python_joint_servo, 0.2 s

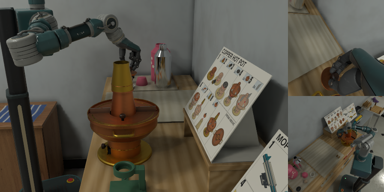R joints 103 113 -92 127 88 -64 6, 361 -399 298, 1 0 -100, 99 16 1, 13, tips 15 31 124, 24 57 125, 6 61 126, -10 43 56, -22 41 51. Torso joints 739. Base. Camera -90 -1574 623, 38 86 -34, 91 -41 -1
arm.servo_j([1.806, 1.968, -1.614, 2.223, 1.530, -1.117, 0.109])
arm.gripper.move(0.013)
arm.move_thumb(0.015, 0.031, 0.124)
arm.move_index(0.024, 0.057, 0.125)
arm.move_middle(0.006, 0.061, 0.126)
arm.move_ring(-0.010, 0.043, 0.056)
arm.move_little(-0.022, 0.041, 0.051)
torso.move(0.739)
base.move(0.000, 0.000, 0.000)

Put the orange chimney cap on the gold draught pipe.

arm.servo_j([1.856, 1.994, -1.484, 2.149, 1.653, -1.281, 0.007])
arm.gripper.move(0.000)
arm.move_thumb(0.016, 0.048, 0.119)
arm.move_index(0.022, 0.051, 0.123)
arm.move_middle(0.006, 0.050, 0.121)
arm.move_little(-0.021, 0.041, 0.051)
